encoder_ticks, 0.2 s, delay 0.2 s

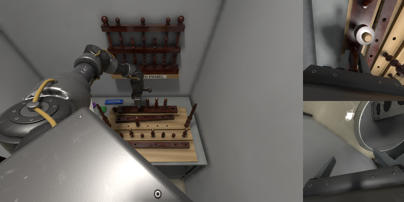R joints -33 28 -38 78 1 -35 45, 9 -299 622, 1 2 -100, 1 100 2, 110. L joints 75 50 -117 73 -50 0 66, 496 481 885, 0 0 -100, -77 -64 -1, 26. Torso joints 916. Base. Head 39 50. Camera 107 47 1608, 50 41 -76, 63 -78 0
1673,2361,1616,2932,2065,1653,2564,110,2896,2614,721,2883,1475,2052,2796,26,916,0,0,2048,2493,2616

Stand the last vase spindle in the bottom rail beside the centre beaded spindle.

1673,2361,1616,2937,2065,1648,2564,110,2888,2610,721,2871,1480,2059,2791,0,916,0,0,2048,2492,2616
